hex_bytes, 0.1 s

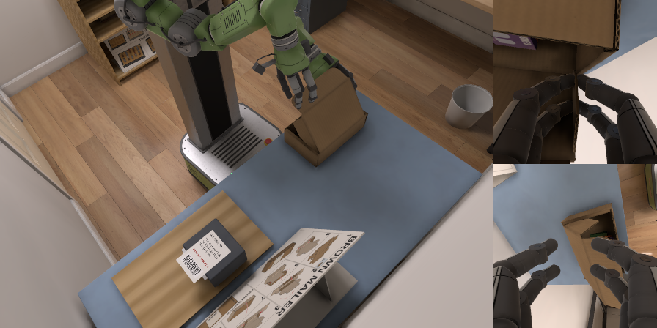R 74 703 626, 22 95 -21, -36 29 89, 38, tips 18 -27 146, 18 27 146, -18 27 146, -18 -27 147. L 230 839 736, 64 49 -60, 66 6 75, 0, tips 19 7 146, 18 -6 146, -18 -7 146, -18 6 146. Base. Camera 939, -8 85 52, 100 9 0

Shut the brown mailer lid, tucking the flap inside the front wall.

6C982F84C6F482D6A4B21800800800800800800800800800800800800800800800800800800FFF800800800800800800800800800800800800800800800
